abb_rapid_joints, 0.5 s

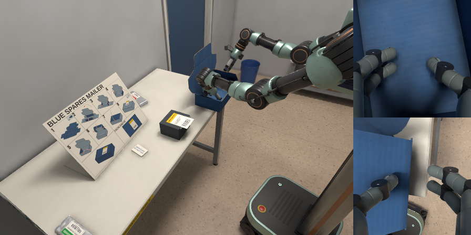R joints 42 0 57 23 -83 72, 685 -150 104, 27 39 -88, 35 -89 -29, 38, tips 0 -28 145, 12 28 147, -12 28 146. L joints 37 -8 49 23 -78 2, 624 44 23, 11 -49 -86, -99 -4 -11, 40, tips 0 29 145, 12 -28 147, -12 -28 147. Torso joints 761. Base. Camera 2 881 750, 58 -50 -64, -69 -72 -6
T_ROB_R: MoveAbsJ [41.7,0.3,57.4,23.4,-82.9,72.2], vmax, fine, tool0;
T_ROB_R: g_MoveTo 38.4;
T_ROB_R: Set_thumb [0.0,-27.7,144.6];
T_ROB_R: Set_index [11.5,28.0,146.6];
T_ROB_R: Set_middle [-11.5,27.6,146.2];
T_ROB_L: MoveAbsJ [36.9,-8.2,49.2,22.8,-77.7,1.7], vmax, fine, tool0;
T_ROB_L: g_MoveTo 39.5;
T_ROB_L: Set_thumb [0.0,28.7,145.3];
T_ROB_L: Set_index [11.5,-27.8,146.6];
T_ROB_L: Set_middle [-11.5,-27.9,146.5];
Set_torso [761.1];
Set_base [0.0,0.0,0.0];

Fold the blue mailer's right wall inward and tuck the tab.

T_ROB_R: MoveAbsJ [42.6,0.4,50.7,34.5,-79.9,67.6], vmax, fine, tool0;
T_ROB_R: g_MoveTo 40.9;
T_ROB_R: Set_thumb [0.0,-29.9,145.0];
T_ROB_R: Set_index [11.5,28.4,146.6];
T_ROB_L: MoveAbsJ [36.5,-8.2,48.5,22.4,-76.2,1.2], vmax, fine, tool0;
T_ROB_L: g_MoveTo 42.3;
T_ROB_L: Set_thumb [0.0,31.7,146.9];
T_ROB_L: Set_index [11.5,-27.9,146.5];
T_ROB_L: Set_middle [-11.5,-28.8,146.7];
Set_base [0.2,-0.2,0.0];
